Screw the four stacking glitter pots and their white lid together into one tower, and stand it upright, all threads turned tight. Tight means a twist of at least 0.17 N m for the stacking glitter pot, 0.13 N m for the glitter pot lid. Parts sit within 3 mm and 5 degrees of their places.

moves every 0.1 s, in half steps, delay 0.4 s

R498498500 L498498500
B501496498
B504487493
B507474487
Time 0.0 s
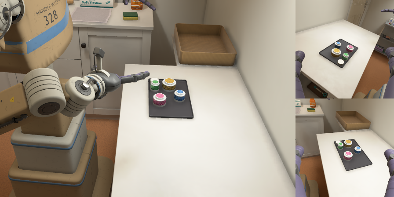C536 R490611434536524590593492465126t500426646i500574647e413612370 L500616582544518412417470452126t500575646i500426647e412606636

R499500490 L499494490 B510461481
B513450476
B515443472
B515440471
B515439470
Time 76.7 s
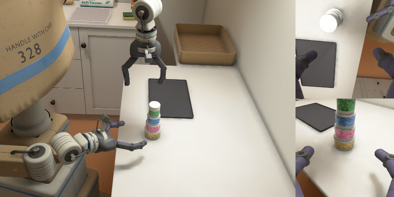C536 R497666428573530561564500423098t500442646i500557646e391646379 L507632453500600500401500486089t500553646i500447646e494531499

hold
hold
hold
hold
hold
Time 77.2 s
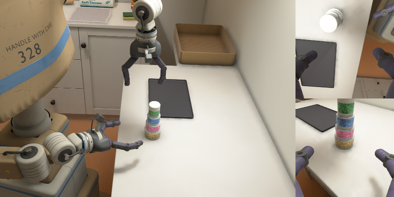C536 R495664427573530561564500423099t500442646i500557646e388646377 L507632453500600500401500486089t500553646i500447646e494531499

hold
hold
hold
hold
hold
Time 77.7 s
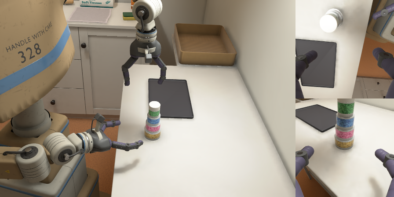C536 R495664427573529562564500423099t500442646i500557646e388646377 L507632453500600500401500486089t500553646i500447646e494531499

hold
R497498501
done
